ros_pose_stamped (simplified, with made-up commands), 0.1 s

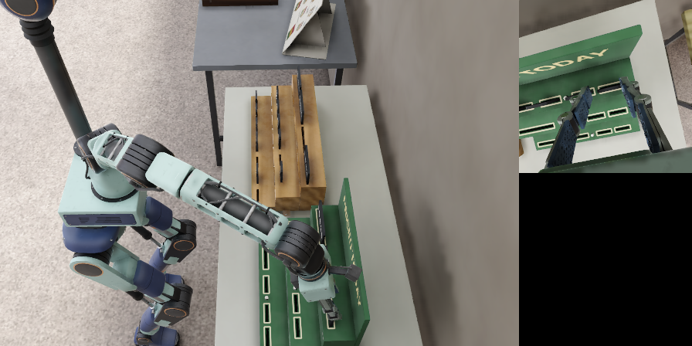R 604 -407 252, 33 1 -94, 2 -100 0, 50. Base. Camera 447 -860 1310, 0 61 -79, 100 -1 -1
pose: {position: {x: 0.6044, y: -0.4072, z: 0.2524}, orientation: {x: -0.986, y: -0.010, z: -0.169, w: 0.004}}
gripper: {position: 0.0498}
base: {forward: 0.0000, left: 0.0000, turn_left: 0.000}

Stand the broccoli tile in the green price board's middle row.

pose: {position: {x: 0.6046, y: -0.3792, z: 0.2925}, orientation: {x: -0.985, y: -0.036, z: -0.168, w: 0.008}}
base: {forward: -0.0001, left: 0.0002, turn_left: 0.000}
